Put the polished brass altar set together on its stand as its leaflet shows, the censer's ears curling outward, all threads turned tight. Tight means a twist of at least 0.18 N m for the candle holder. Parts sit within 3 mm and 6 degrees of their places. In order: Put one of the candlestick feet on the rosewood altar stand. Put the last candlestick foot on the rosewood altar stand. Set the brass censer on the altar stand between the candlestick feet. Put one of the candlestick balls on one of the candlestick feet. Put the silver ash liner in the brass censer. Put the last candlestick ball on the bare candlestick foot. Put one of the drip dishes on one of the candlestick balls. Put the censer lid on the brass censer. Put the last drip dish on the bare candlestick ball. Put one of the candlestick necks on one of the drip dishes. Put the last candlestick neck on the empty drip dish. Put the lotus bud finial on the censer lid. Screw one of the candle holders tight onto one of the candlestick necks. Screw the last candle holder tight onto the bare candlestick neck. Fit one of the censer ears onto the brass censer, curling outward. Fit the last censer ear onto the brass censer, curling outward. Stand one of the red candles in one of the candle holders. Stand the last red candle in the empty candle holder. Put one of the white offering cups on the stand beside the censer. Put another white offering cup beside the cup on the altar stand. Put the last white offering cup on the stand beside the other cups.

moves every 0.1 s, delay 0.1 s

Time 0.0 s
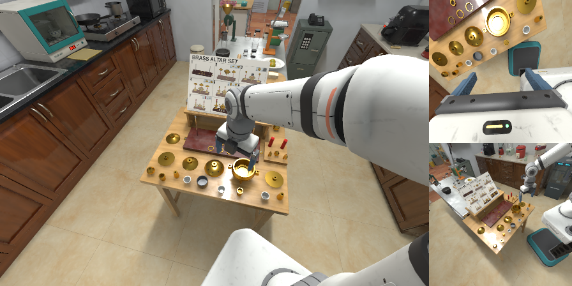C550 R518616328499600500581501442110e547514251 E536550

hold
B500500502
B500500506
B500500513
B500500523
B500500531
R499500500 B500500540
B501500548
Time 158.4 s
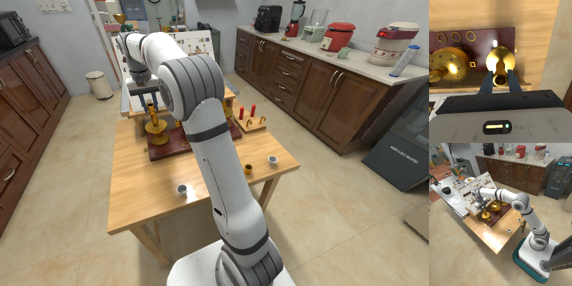C543 R437590395499600500408499460030e492532319 E477543

hold
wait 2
R501500500500523499500
R501500500500547499500
R501500500500555500500
R501500500500556500500
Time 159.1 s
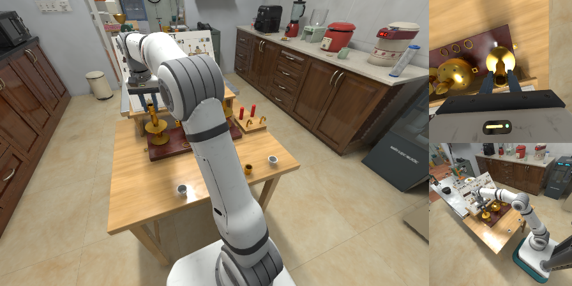C543 R437590395499600500400499493030e492532319 E477543

R501500500500556499500
R501500500500556499500
R502500500500556500500
R502500500500556500500
R502500500500556500500
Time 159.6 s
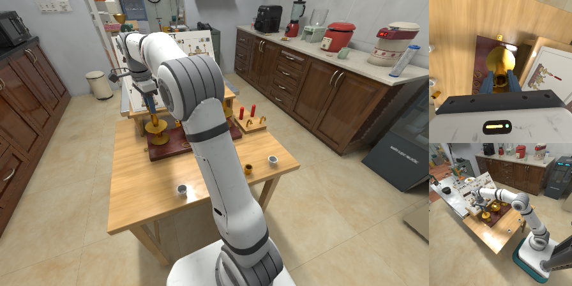C543 R437590395499600500444499583029e492532319 E477543

R502500500500556500500
R502500500500556500500
R502500499500556500500
R502500499500556500500
R502500499499556500500
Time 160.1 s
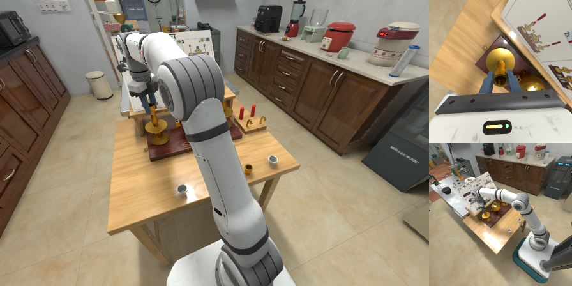C543 R437590395499600500553500585029e492532319 E477543

R502500499499556500500
R502500499500556500500
R502500499500556500500
R501500498500555500500
R501500498500555500500
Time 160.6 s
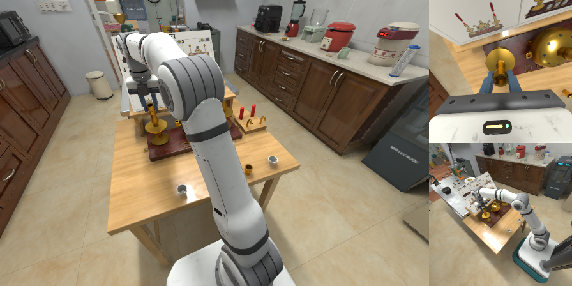C543 R437590395499600501600501507029e492532319 E477543

R501500498500556500500
R501500499500556500500
R501500499500556500500
R500500499500556500500
R500500499500556500500
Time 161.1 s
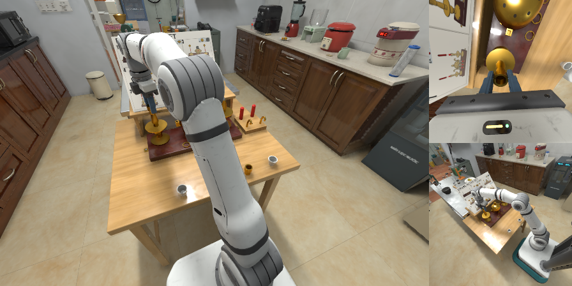C543 R437590395499600500557501418029e492532319 E477543

R500500499500556500500
R500500499500556500500
R500500499500556500500
R500500500500552500510
R500500500500533500500
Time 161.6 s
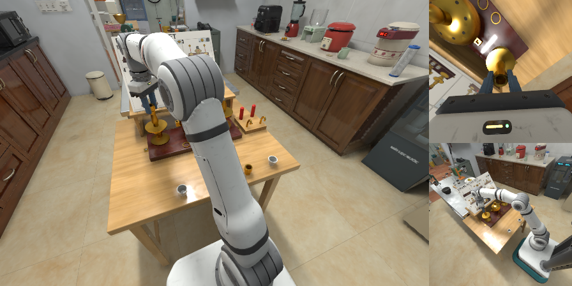C543 R437590395500600500457500410029e491532319 E477543

hold
hold
hold
hold
R500500500500477500500
R500500500500454500500
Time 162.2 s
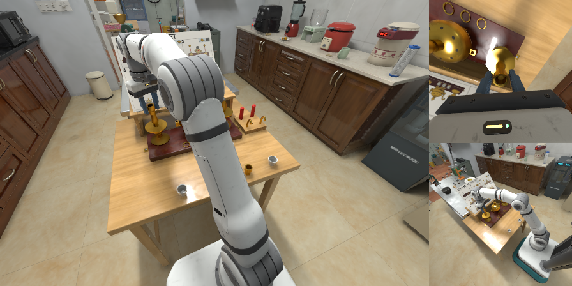C543 R437590395500600500436500423039e491532319 E477543

R500500500500445500500
R500499500500444500500
R500499500500444500500
R500500499500444500500
R500500499500444500500
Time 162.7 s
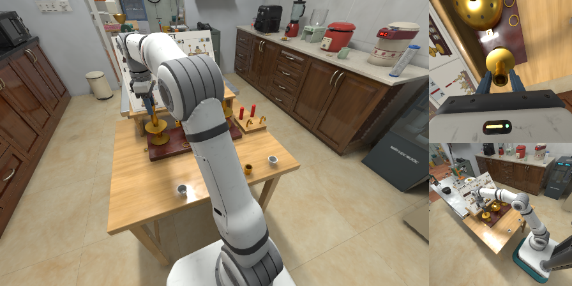C543 R437590395500600500523500403039e491532319 E477543

R500499500500444500500
R500500500500444500500
R500500500499444500500
R500500500499444500500
R500500500500445500500
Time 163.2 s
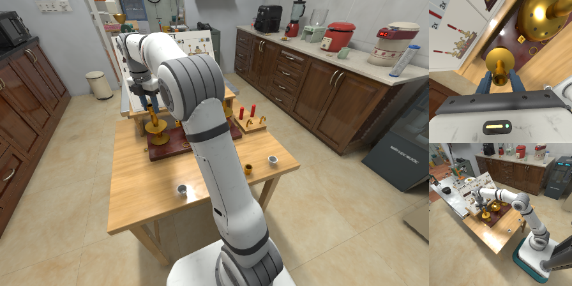C543 R437590395499600500598501481039e491532319 E477543

R501500500500445500500
R500499500500444500500
R500500500500444500500
R500500499500444500500
R500500500500444500500
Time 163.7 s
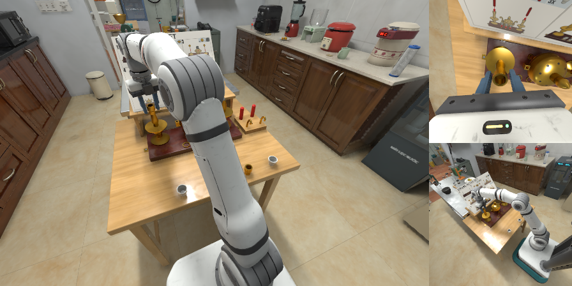C543 R437590395499600500566501575039e492532319 E477543

R500500500500444500500
R500500500500444500500
R501499500500444500500
R500499500500445500500
R500500500500445500500
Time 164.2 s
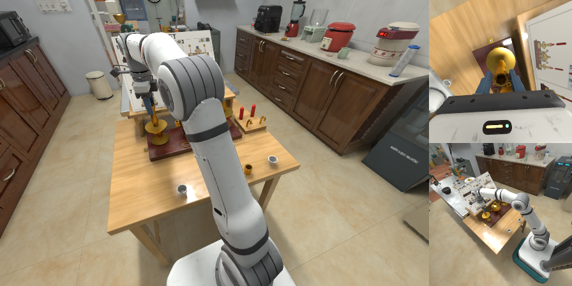C543 R437590395499600500478500598039e492532319 E477543

R500500500500444500500
R500500500500444500500
R500500500500444500500
R500500499500444500500
R500499500500444500500
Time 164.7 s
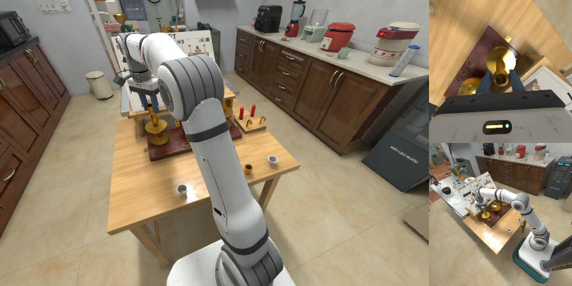C543 R437590395499600500405500530039e491532319 E477543

R500499500500448500500
R500500500500467500500
hold
hold
R501500500500500500461
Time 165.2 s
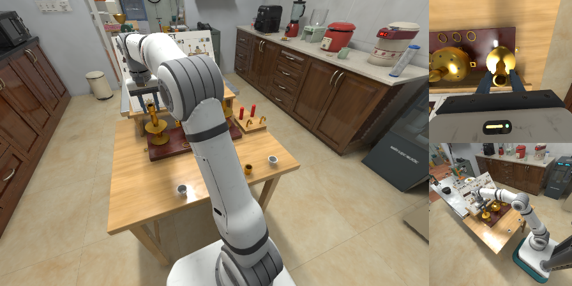C543 R437590395500600500408500460039e491532319 E477543

hold
hold
hold
hold
hold
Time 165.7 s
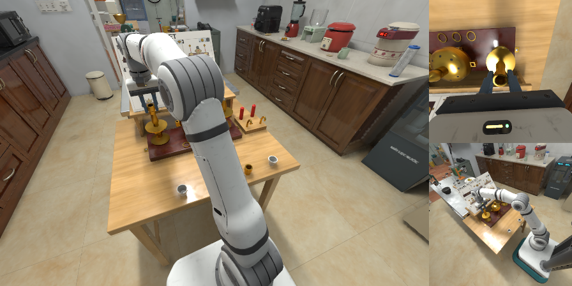C543 R437590395500600500408500460030e492532319 E477543

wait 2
R501500500500524500500
R501500500500547500500
R501500500500555500500
R501500500500556500500
R501500500500557500500
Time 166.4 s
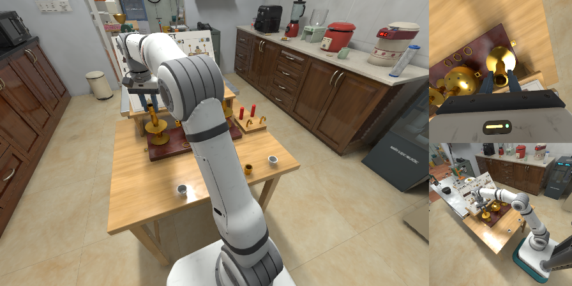C543 R437590395499600500401499513029e491532319 E477543

R501500500500557500500
R501500500500557500500
R501500500500557500500
R502500500500557500500
R502500500500556500500
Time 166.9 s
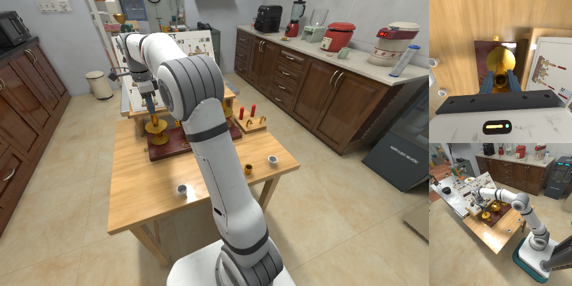C543 R437591395499600500472500596029e492532319 E477543

R502500500500556500500
R502500500500557500500
R502500499500557500500
R502500499500557500500
R502500499500557500500
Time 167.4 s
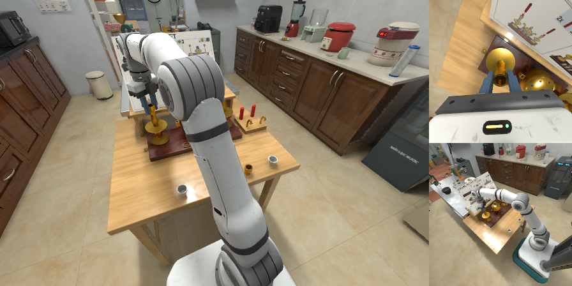C543 R437591395499600500560501580029e492532319 E477543

R502500499500557500500
R501500499500556500500
R501500499500556500500
R501500499500557500500
R501500499500557500500
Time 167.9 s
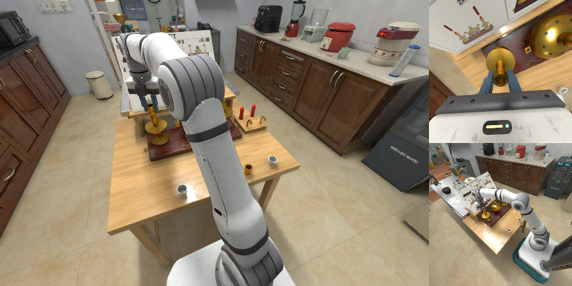C543 R437591395499600501597501478029e492532319 E477543

R501500499500557500500
R501500499500556500500
R501500499500556500500
R501500499500557500500
R500500499500557500500
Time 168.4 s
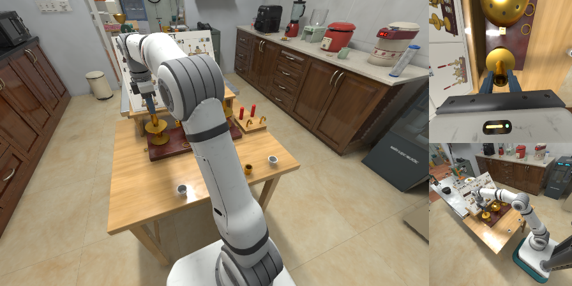C543 R437591395499600501539501408029e492532319 E477543

R500500499500557500500
R500500499500556500500
R500500500500552500510
R500500500500533500500
R500500500500512500500
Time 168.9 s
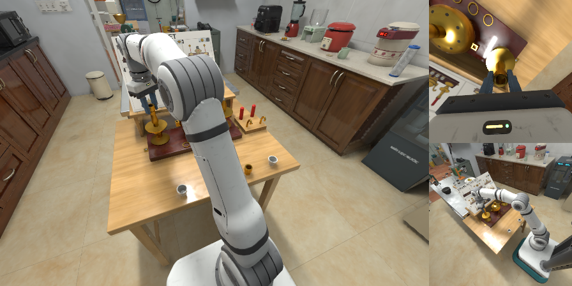C543 R437591395500600500441500419029e491532319 E477543

hold
hold
hold
R501499500500477500500
R501499500500453500500
R500500500500445500500
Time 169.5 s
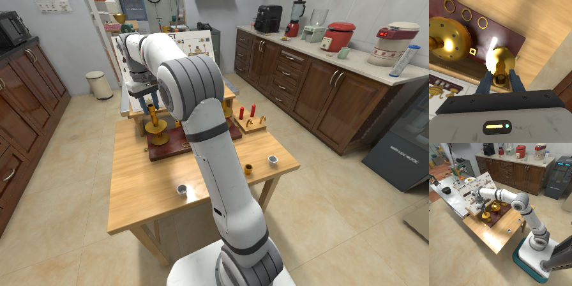C543 R437591395500600500443500418039e491532319 E477543

R500500500500444500500
R500500500500444500500
R500500500500444500500
R500500500500444500500
R500499499499444500500
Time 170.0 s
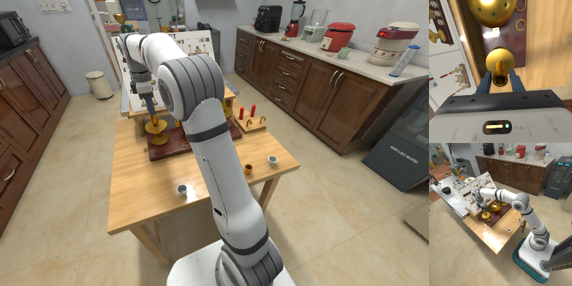C543 R437591395500600501543501409039e492532319 E477543

R500499499499445500500
R500500500500445500500
R500500500500444500500
R500500500500444500500
R500500500500444500500
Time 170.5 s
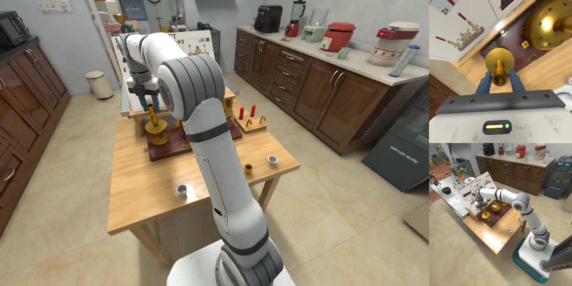C543 R437591395499600500600501491039e492532319 E477543

R500500500500444500500
R500499500500444500500
R500500500500444500500
R500500500500444500500
R500500500500444500500
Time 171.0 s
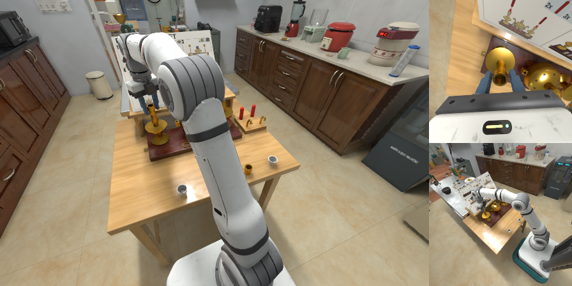C543 R437591395499600500549500587039e492532319 E477543

R500500500500444500500
R500500500500445500500
R500499500500445500500
R501499500500444500500
R501500499500444500500
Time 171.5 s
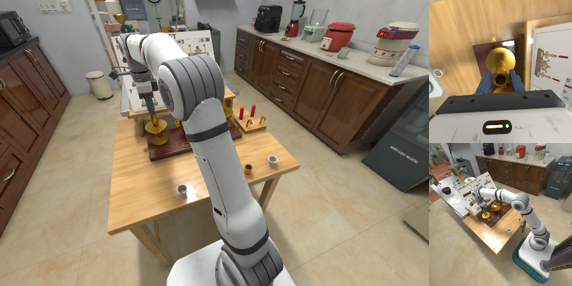C543 R437591395499600500459500591039e492532319 E477543

R500500499500444500500
R500500500500444500500
R500500500500444500500
R500500500500444500500
R500500500500448500500
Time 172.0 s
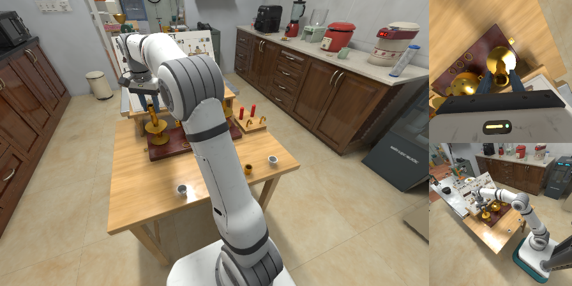C543 R437591395499600500400500510039e491532319 E477543

R500500500500468500500
R500499500500488500500
hold
R500500500500500500461
hold
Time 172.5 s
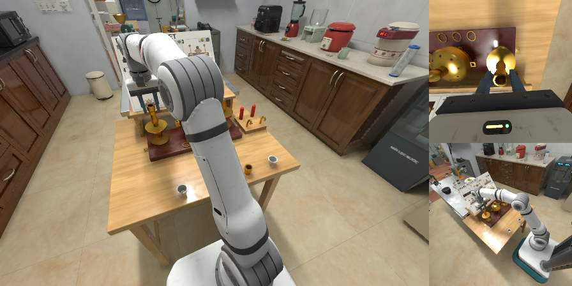C543 R437591395500600500408500460039e491532319 E477543

hold
hold
hold
hold
R501500500500524500500
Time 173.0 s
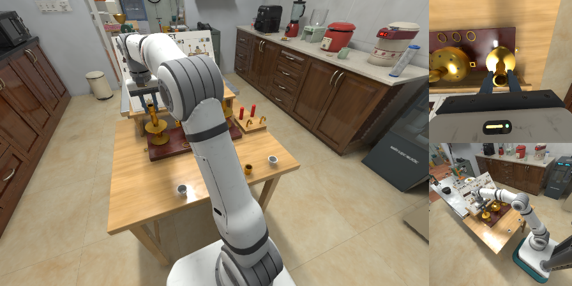C543 R437591395500600500408500460029e491532320 E477543

R501500500500547500500
R501500500500555500500
R501500500500556500500
R501500500500557500500
R501500500500557500500
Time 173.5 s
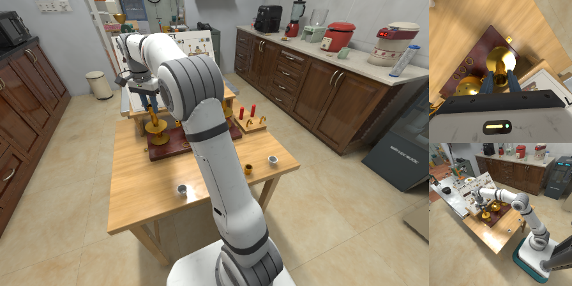C543 R437591395499600499410500543029e491532320 E477543

R501500500500556500500
R501500500500556500500
R501500500500557500500
R501500500500557499500
R501500500500556499500
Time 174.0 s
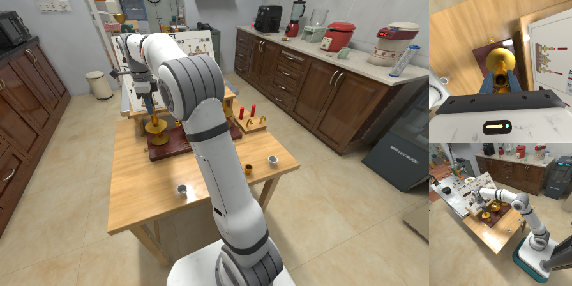C543 R437591395499600500492500600029e492532319 E477543

R501500500500556500500
R501500499500556500500
R501500499500556500500
R501500499500556500500
R501500499500556500500
